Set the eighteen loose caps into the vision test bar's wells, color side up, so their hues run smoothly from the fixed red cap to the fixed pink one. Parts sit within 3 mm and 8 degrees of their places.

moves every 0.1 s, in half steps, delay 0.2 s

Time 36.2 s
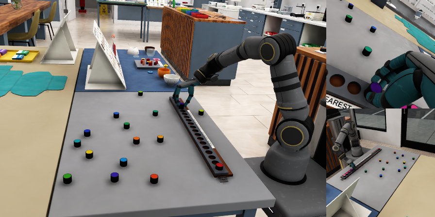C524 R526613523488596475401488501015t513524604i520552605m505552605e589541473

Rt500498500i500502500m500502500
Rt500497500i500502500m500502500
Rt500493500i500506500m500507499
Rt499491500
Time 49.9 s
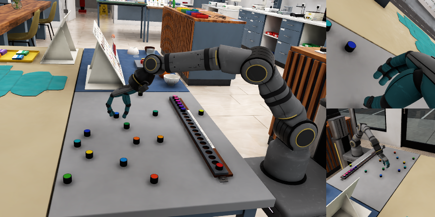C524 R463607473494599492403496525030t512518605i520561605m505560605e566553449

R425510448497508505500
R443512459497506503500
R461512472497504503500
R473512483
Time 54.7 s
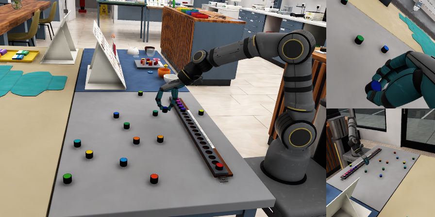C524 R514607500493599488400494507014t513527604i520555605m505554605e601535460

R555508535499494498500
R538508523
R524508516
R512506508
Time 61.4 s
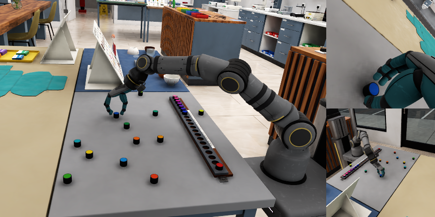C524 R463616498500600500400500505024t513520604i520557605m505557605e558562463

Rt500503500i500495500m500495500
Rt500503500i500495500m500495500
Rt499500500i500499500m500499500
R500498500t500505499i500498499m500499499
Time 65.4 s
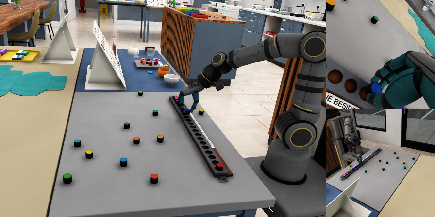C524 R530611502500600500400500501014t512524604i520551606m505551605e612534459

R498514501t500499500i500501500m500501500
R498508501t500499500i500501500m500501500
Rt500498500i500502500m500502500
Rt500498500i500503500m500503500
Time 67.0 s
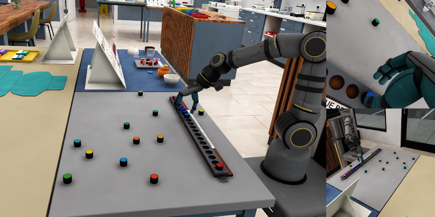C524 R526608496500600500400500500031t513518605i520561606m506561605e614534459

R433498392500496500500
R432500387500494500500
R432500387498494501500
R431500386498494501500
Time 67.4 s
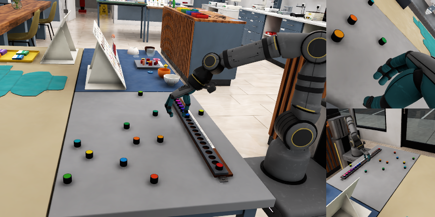C524 R516607481501600501400501498030t513518605i520561606m506560605e610534457

R432500387498496501500
R432500387500496500500
R432500387498496501500
R432500387498494501500
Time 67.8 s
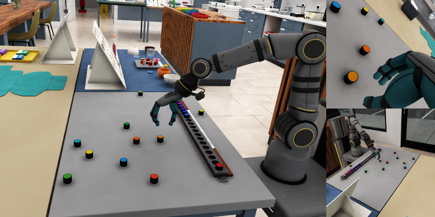C524 R504607462501600500400501495030t513518605i520561606m506560605e602535455

R431500389
R431500389500496500500
R436502395500496500500
R443506407500496500500
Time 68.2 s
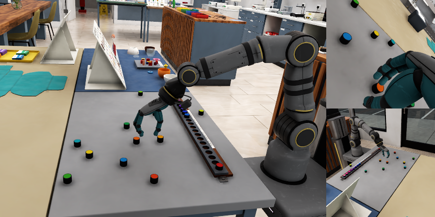C524 R492607442500600500400500493030t513518605i520561606m506560605e591537451

R454508423498496501500e455526462
R464512441
R474512459
R483512473
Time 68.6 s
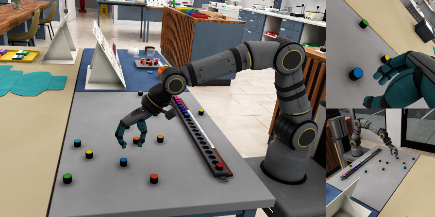C524 R482608427501600500400501490030t513518605i520561606m506560605e582542444

R490508485
R494506492
R496502498
hold
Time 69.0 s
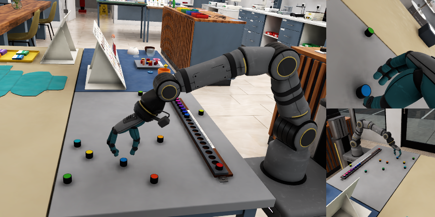C524 R479610422501600500401501490030t513518605i520561606m506560605e579544442

hold
R501500502500498500500
hold
R500502500
R500512500
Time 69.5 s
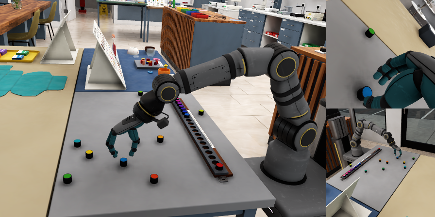C524 R479611421500600500401500489030t513518605i520561606m506560605e579544442

R500522500
R500526503
R500526503t500504500i500495500m500496500
R500520503t500505500i500494500m500495500
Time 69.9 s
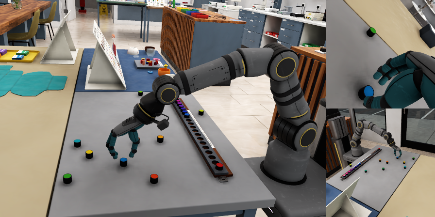C524 R479613421500600500401500489030t513518605i520561606m506560605e578544442

R500514500t500505500i500494500m500495500
Rt500505500i500494500m500495500
Rt500504500i500494500m500495500
Rt500504500i500493500m500495500
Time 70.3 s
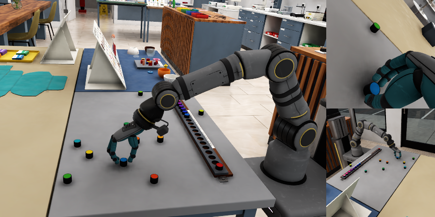C524 R479616422500600500401500489020t513523605i520555606m506555605e578545442

Rt500501499i500497499m500499499
Rt500506498i499497498m499498498
Rt501511497i499496498m499497498
Rt501513497i499495499m500496499
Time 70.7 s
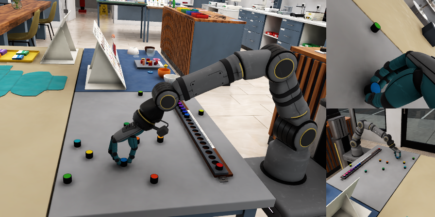C524 R479616422500600500401500489016t513523605i520551606m506552605e578545442

R501500502i499494498m500496499
hold
Rt501510497
Rm500495498
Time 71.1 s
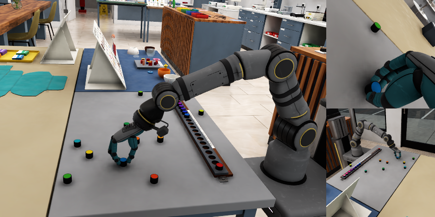C524 R479616422500600500401500489014t513525604i520552606m505552605e578545442

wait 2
R500484503
R501470504
R506456516
R511454529500502500500
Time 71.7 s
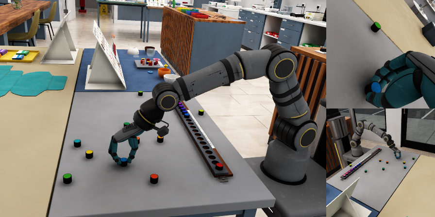C524 R479615422500600500401500489014t513525604i520552605m506552605e579544442

R523460556
R534470578500504500500
R549482602500504500500
R559492615500506500500
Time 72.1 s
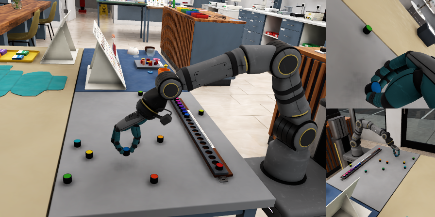C524 R482608428500600500401500490014t513525604i520552605m506552605e584541446

R568498623500506500500
R573500622502506499500
R574500620502506499500
R577500618502506499500
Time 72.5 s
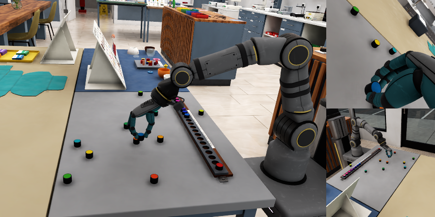C524 R493607447500600499400500493014t513525604i520552605m506552605e595536453

R582500617
R585498614500506500500
R586500613
R586500610502506499500
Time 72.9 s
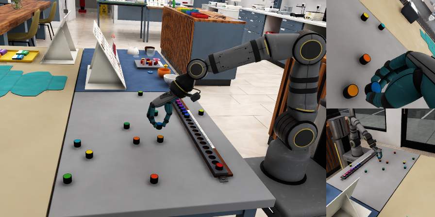C524 R507607467500600500400500496014t513525604i520552605m506552605e607535457

R582502598
R573504585502504499500
R559508568499504498500
R545510551
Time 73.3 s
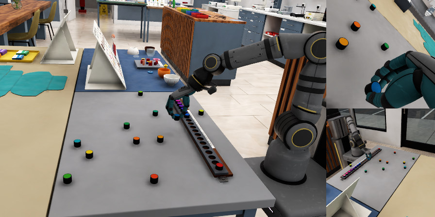C524 R522607485499600500400499499014t513525604i520552605m506552605e617535458

R529510535
R519508523502502499500
R510506512
R505504506
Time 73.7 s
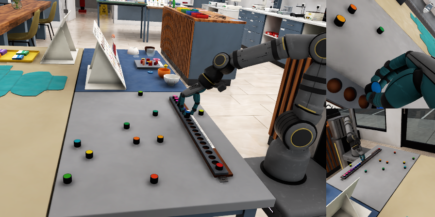C524 R530608494499600499400499501014t513525604i520552605m506552605e620535459

hold
hold
R498500501
hold
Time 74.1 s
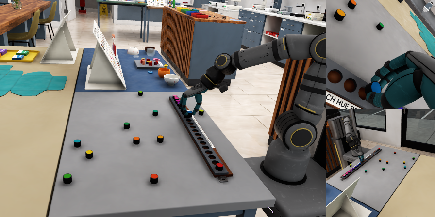C524 R531609495500600500400500501014t513525604i520552605m506552605e620535459

hold
Rt502511497
hold
R499502498
R497510500
R497520500
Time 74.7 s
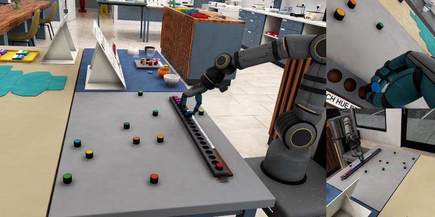C524 R531609495500600500400500501014t513525604i520552605m506552605e620535459

R498526501
R498526501t501508498i499495499m500497499
R498520501t500503500i500498500m500499500
R497516500t500499500i500501500m500501500
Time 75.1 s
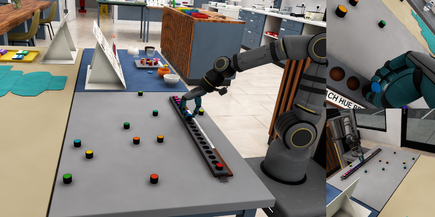C524 R531613495500600500400500501015t513525604i520552606m506552605e618535459

Rt500499500m500501500
R499504498t500498500i500502500m500502500
Rt500498500i500503500m500503500
Rt500494500i500508500m500506500
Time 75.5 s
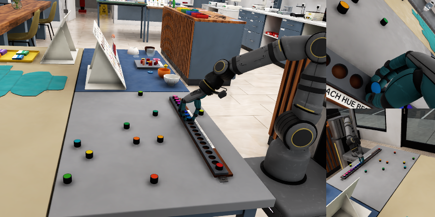C524 R531614495500600500400500501017t513523605i520553606m506554605e617535459

Rt500492500i500510500m500506500
Rt500492500i499509500
Rt500495500i500504500m500503500
Rt500501500i500499500
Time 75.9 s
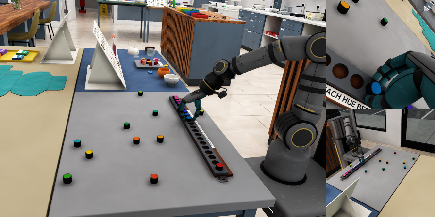C524 R531615495500600500400500501031t513517604i520562606m506558605e617535459

R497490500m500503501
R496478498i500498500m500503501
R488468495
R480466488498500501500m499500500
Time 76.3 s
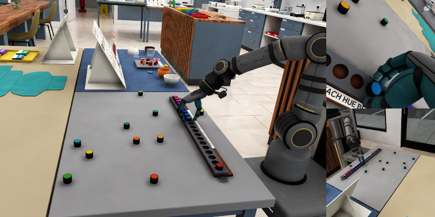C524 R531613495500600500400500501031t513518604i520561605m506561605e618535459

R458470478497502503500m500499500
R438478463494504502500
R417488450493504504500
R402496441491504505500
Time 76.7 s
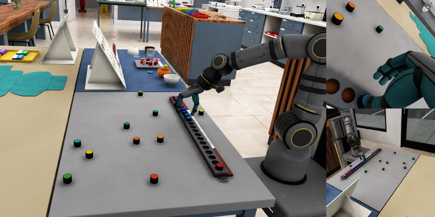C524 R525608492499600499400499502030t513518604i520561605m505561605e616535459

R394498438491504505500
R390500433491504505500
R390500433489506506500
R390500433491506508500
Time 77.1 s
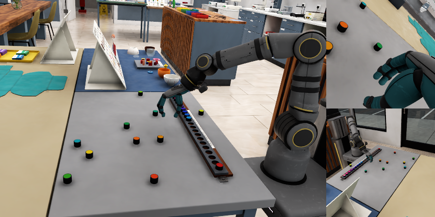C524 R505607480496600493400497505030t513518604i520561605m506561605e603535458

R389500436491506508500
R389500436492506506500
R391500435491504505500
R391500435491504508500
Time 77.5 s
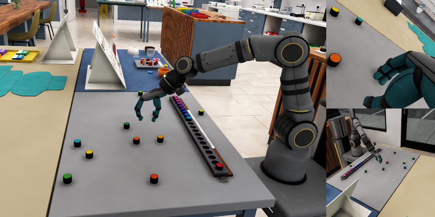C524 R488607470493599488401494509030t513518604i520561605m506561605e589538455

R391500435491506508500
R391500435491506508500
R389500436491506505500
R389500436491506505500
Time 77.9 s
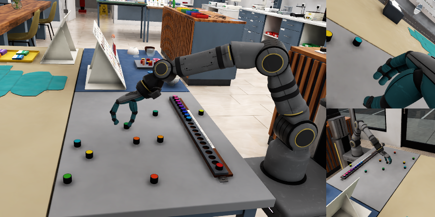C524 R469607459489598483401491512030t513518604i520561605m506561605e574546450

R397502442492504506500
R410504448492504506500
R427508459494504505500
R443512469494504505500
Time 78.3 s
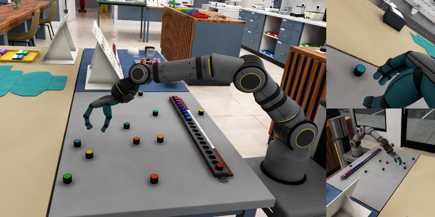C524 R451608448487597479402490515030t513518604i520561605m506561605e561559447

R461512478
R474512485
R485508492
R492506496
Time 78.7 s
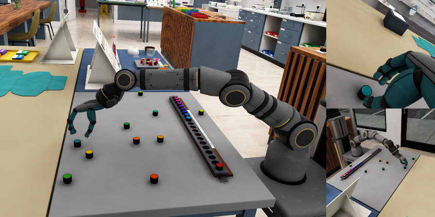C524 R442610444484596477402488517030t513518604i520561605m506561605e554568447

hold
hold
hold
R498508501
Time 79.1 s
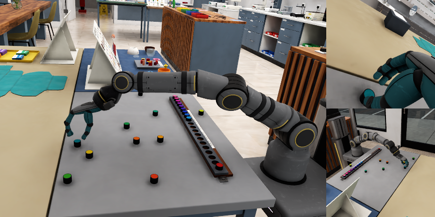C524 R441611443484596477402488517030t513518604i520561605m506561605e553570447

R498518501
R498526501
R498526501t500503500i500497500m500497500
R500520500t500505500i500494500m500495500
R500514500m500495500
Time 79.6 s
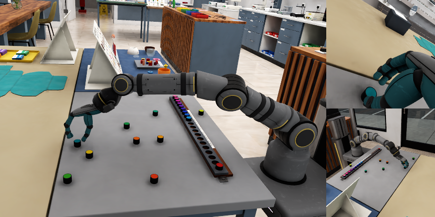C524 R441614443484596477402488517030t513518604i520561605m506560605e553570447

Rt500504500i500494500m500494500
Rt500504500i500494500m500495500
Rt500504500i500494500m500494500
Rt499500500i500498500m500499500
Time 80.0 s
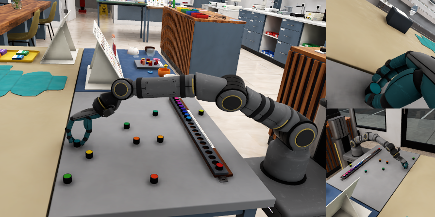C524 R441616443484596477402488517018t513523604i520554606m506554606e553571447

Rt500504499i499498499m500498499
Rt501509497i499496498m500497498
R501486502t501512497i499495498m499495498
R503472503
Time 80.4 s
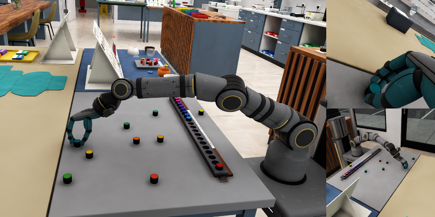C524 R441616443484596477402488517016t513523605i520552606m506552606e553571447

R515458508t501511497i499494498m500494498
R528456515
R551460527500498500500m500495498
R574470540500496500500e563412507
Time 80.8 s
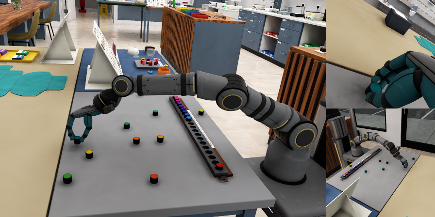C524 R443611444484596477402488517014t513524604i520551605m506551605e555567447

R599482553500494500500e582404517
R615492560500494500500e591406528
R625498565499492498500e596416537
R627500566e597430539
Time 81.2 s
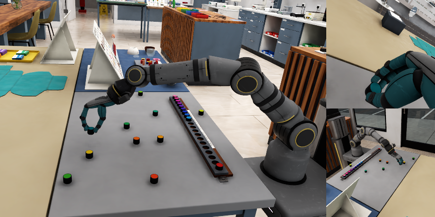C524 R455607451484596476402487515014t513524604i520551605m505551605e568551449

R627500566500492497500
R626500564502492499500
R625500565502492499500
R626500567499494498500
